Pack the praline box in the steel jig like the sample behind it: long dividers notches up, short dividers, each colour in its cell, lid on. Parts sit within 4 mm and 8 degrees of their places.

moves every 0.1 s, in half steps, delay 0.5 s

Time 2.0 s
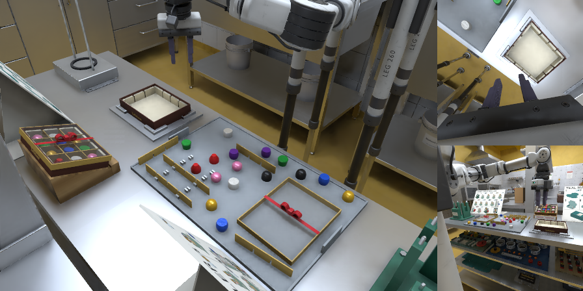C540 R473611469500600500402500480036e546562416

R503524389500470500500
R505524389500472500500
R505524389500472500500
R504526391498472500500
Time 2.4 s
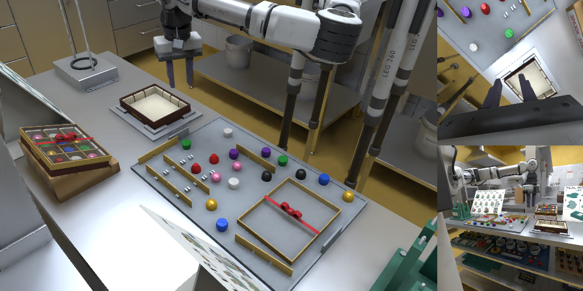C540 R475616446500600500408500460036e557566411

R503532399498474500500
R503544411498476500500
R502552438500482500500
R501550468
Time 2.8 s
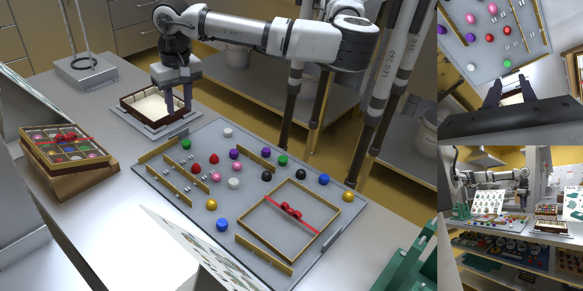C540 R476622422500600501419501441036e565569409

R500536490
R500516498498500502500
hold
R500500500
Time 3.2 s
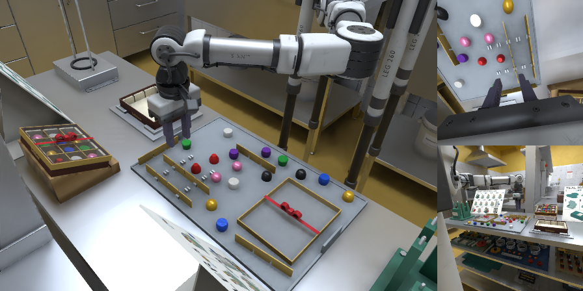C540 R477630404501600501430501428036e566573409

hold
hold
hold
R503514494500500500478
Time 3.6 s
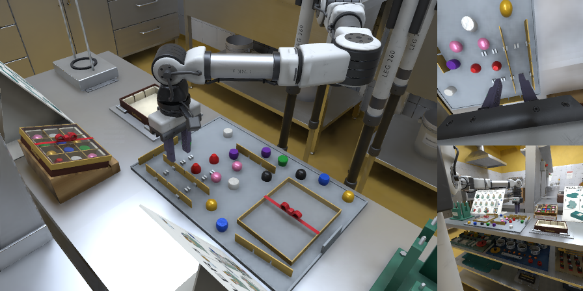C540 R477635402500600500431500428036e567575408

R506530489
R504538490
R501536496
R500536500500502500500
R500532500
R500518500
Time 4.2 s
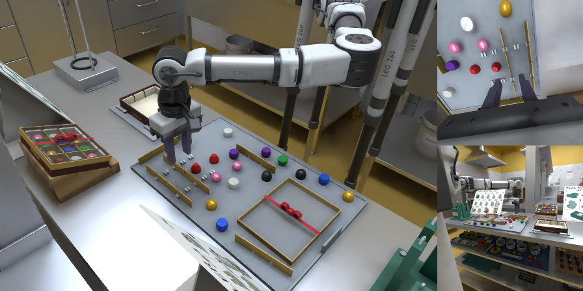C540 R477638401500600500431500428036e567577408

hold
hold
R500500500500500500486
hold
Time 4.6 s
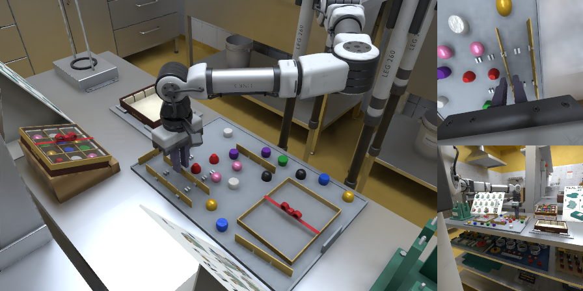C540 R477645401500600500430500428014e567581408

hold
hold
hold
hold
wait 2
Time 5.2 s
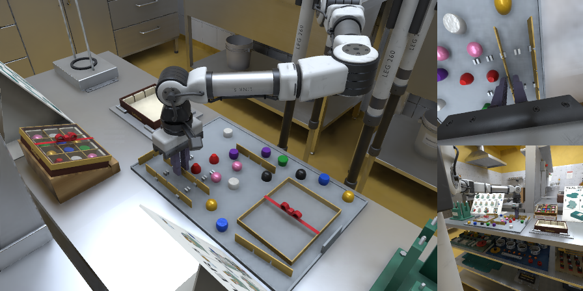C540 R477646401500600500430500428011e567581408

R500478500
R500454502
R497424508e500470500
R488412520
R475434553500500498500
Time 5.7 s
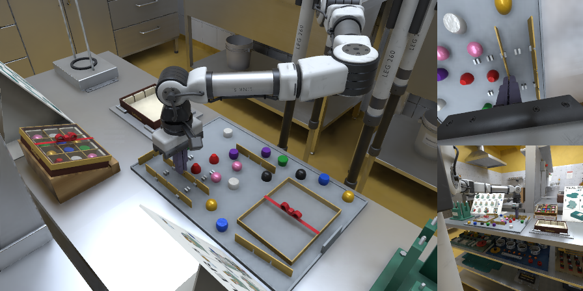C540 R477646401500600500430500428001e567581408

R462468583498500498500
R455490598498500498500
R455496600498500498500
R454500602498500498500
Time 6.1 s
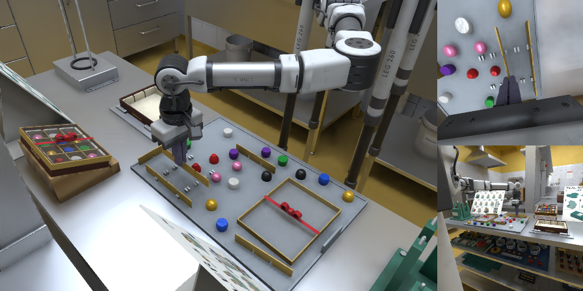C540 R477635402500600500430500428001e566575408

R452502601
R452502601498500498500
R454500602
R454498602498500500500
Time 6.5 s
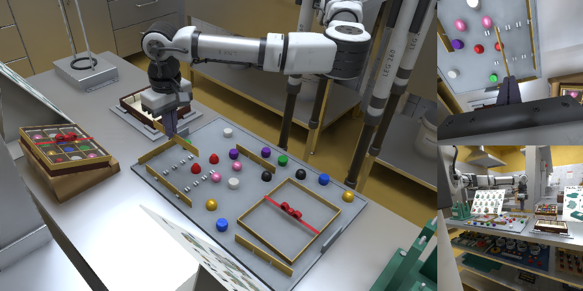C540 R469628419501600499430500428001e556572411

R455500600498500500500
R455500600
R456502594498500498500
R468514568
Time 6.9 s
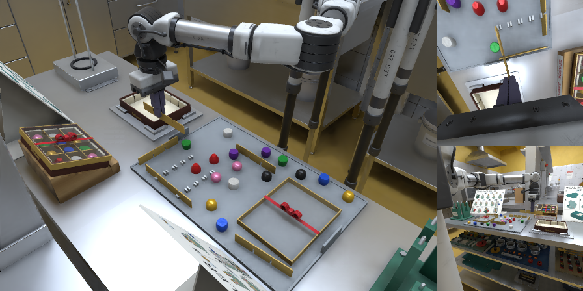C540 R459628440503600498430500428001e542571417

R484524536
R494522513
hold
R500502500
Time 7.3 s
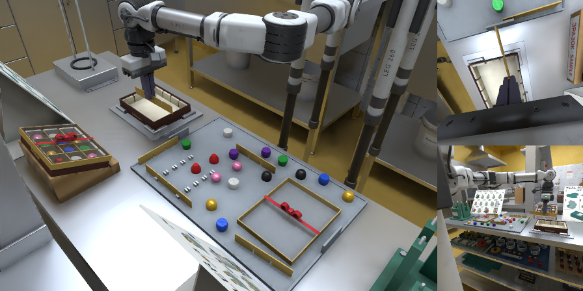C540 R449628461504600496430500428001e527570427

hold
hold
hold
hold
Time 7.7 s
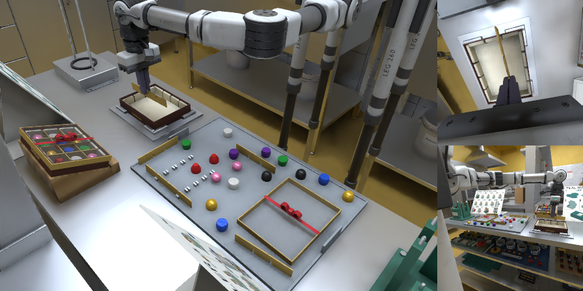C540 R446632468504600496430500428001e523572430

R497510504
R497520506
R497520506
R500514502
R500510500
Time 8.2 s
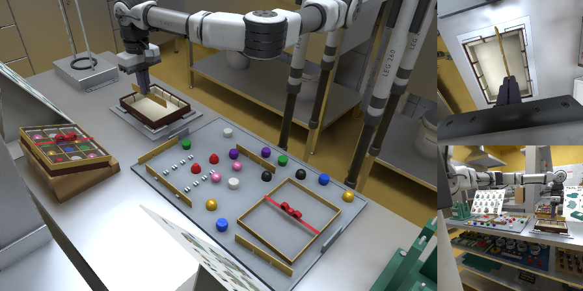C540 R446632468504600496430500428001e523572429

R500510500
R498508502
R495506503
R498506502503500505500
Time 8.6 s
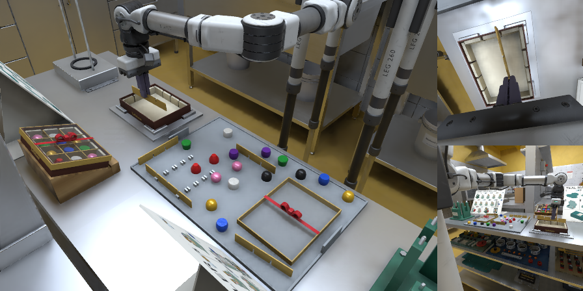C540 R445635469504600496430500428001e522573430

R500510500507500507500e514520486
R502510498507500507500
R502514498
R500518500
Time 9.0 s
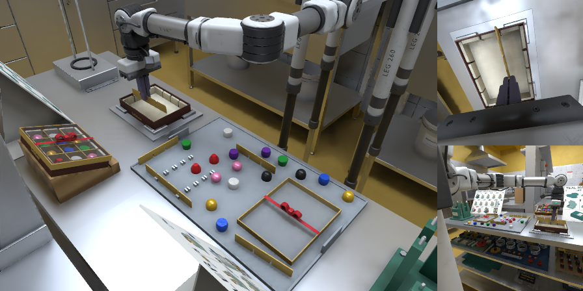C540 R445637469504600496430500428001e522574430

R500524500
R500524500
R500520500
R500512500
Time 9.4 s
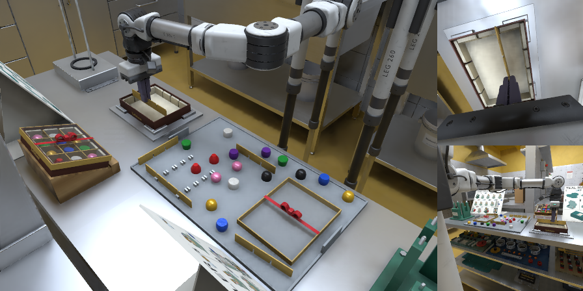C540 R445639469500600500430500428001e525577428

R500508500
hold
hold
R500502500500500500513
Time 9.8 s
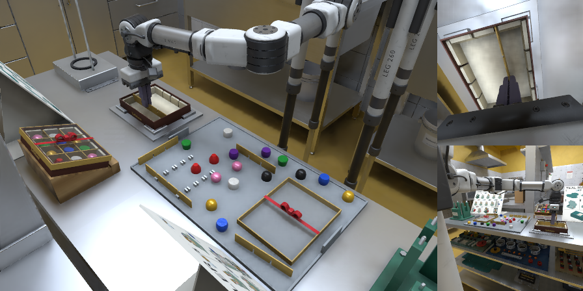C540 R445644469500600500430500428001e524580428

hold
hold
hold
hold
hold
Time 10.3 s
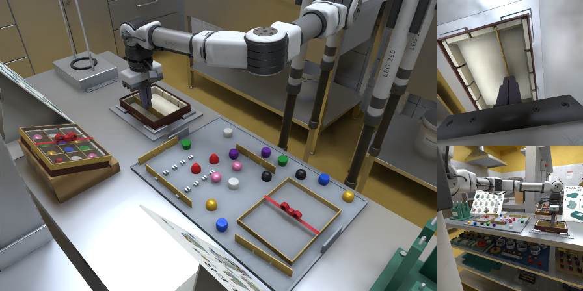C540 R445645469500600500430500428001e525580428

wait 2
R500480500
R501460496500500500522
R506444477
R514446454
R523464427
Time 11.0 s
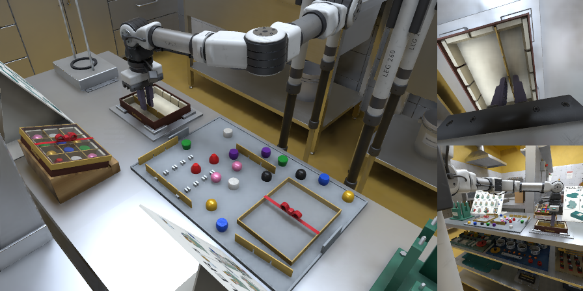C540 R445645469500600500430500428014e525580428

R528486409
R531500400
R531502398
R531502398
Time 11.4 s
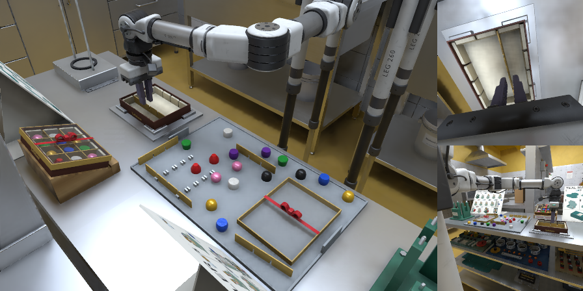C540 R446637466500600500430500428015e527575426

R529500399
R529500399
R529500399
R531500398500498500500
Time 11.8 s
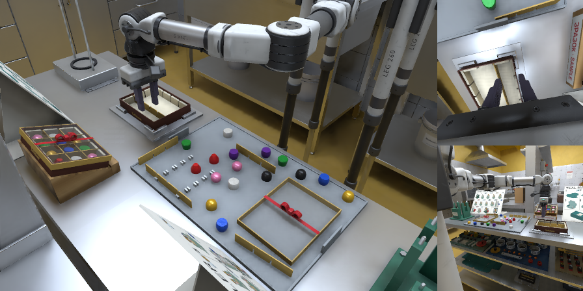C540 R453634445500600500430500428036e539574418

R531500400
R531500400
R529502399
R529506403
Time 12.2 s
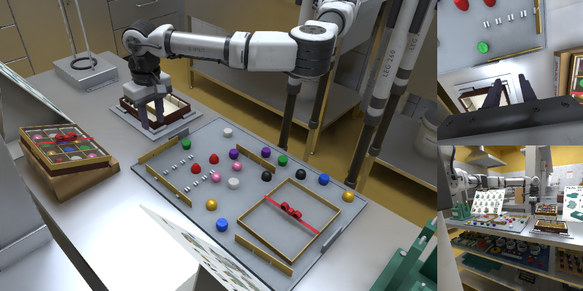C540 R459634423500600500430500428036e549574413

R527514411
R518524442
R507532473
R501524492
